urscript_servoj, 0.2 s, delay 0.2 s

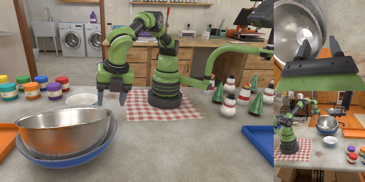R joints -17 57 50 -41 91 -63, 413 84 185, 1 -24 -97, -84 53 -14, 54. Camera 714 469 426, -67 -62 -40, -69 73 2
servoj([-0.2978, 0.9992, 0.8779, -0.7093, 1.5901, -1.1024])
rq_move(109)

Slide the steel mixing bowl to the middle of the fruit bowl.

servoj([-0.3061, 1.0524, 0.8002, -0.7073, 1.6240, -1.1070])
